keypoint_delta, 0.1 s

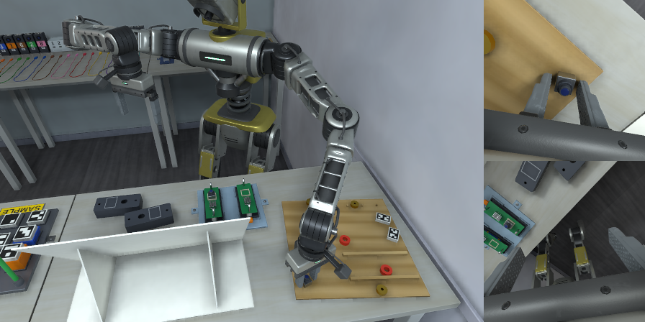R -303 463 788, 0 100 0, -90 0 43, 110. L 147 746 433, 0 100 0, -88 0 -47, 34. Base. Camera 772, -2 63 77, 100 2 0

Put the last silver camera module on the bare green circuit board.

R500500500 L500500499521501512478501489 B500500500
